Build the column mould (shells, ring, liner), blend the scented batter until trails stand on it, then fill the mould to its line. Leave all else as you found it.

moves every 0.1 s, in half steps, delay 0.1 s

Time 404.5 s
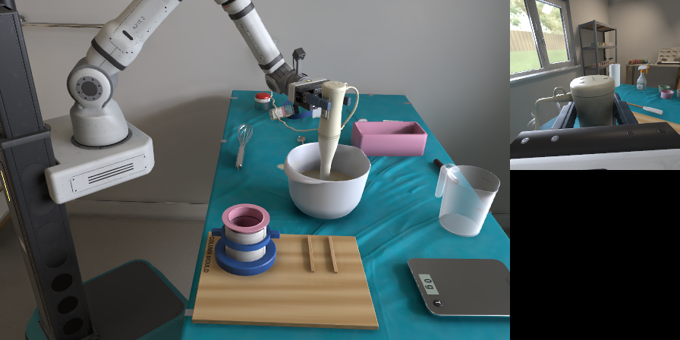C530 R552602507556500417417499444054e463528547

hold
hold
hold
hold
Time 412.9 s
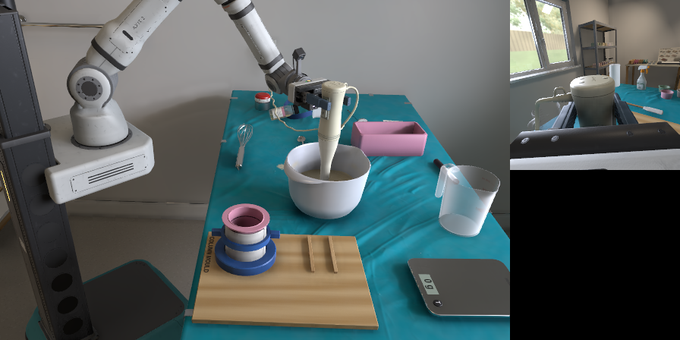C530 R552602507556500417417499444054e463528547

hold
hold
hold
hold
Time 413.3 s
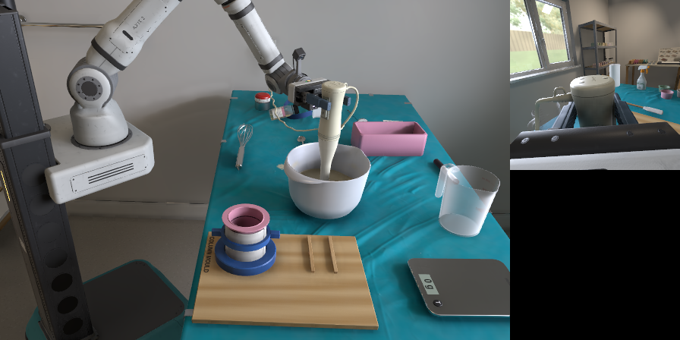C530 R552602507556500417417499444054e463528547

hold
hold
hold
hold
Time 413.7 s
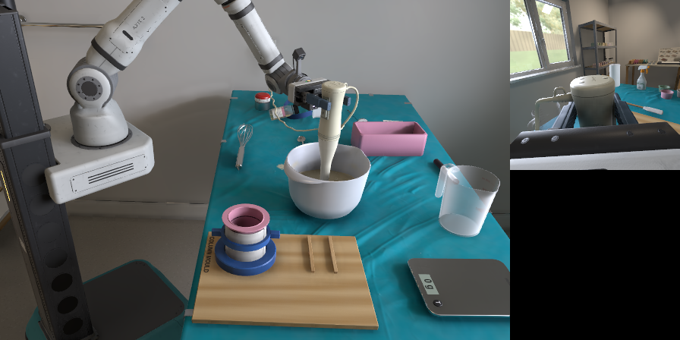C530 R552602507556500417417499444054e463528547

hold
hold
hold
hold
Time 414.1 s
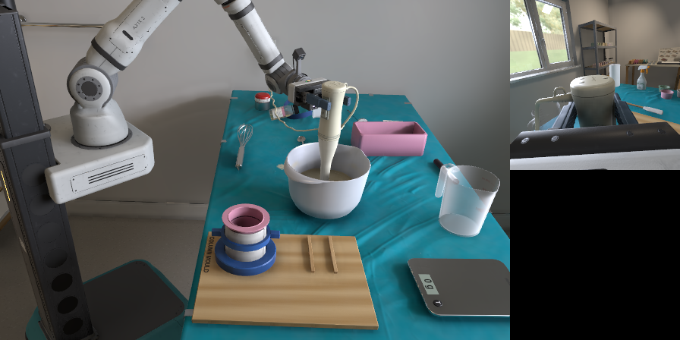C530 R552602507556500417417499444054e463528547

hold
hold
hold
hold
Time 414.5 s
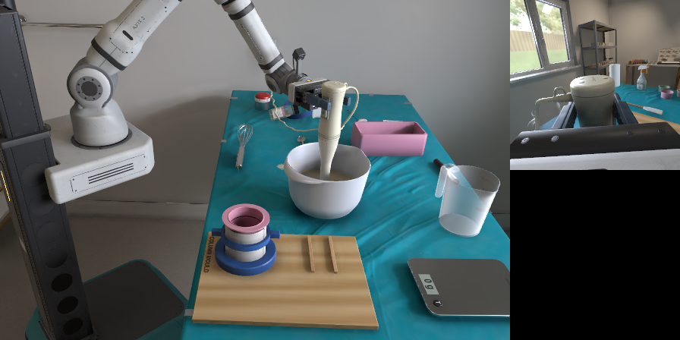C530 R552602507556500417417499444054e463528547

hold
hold
hold
hold
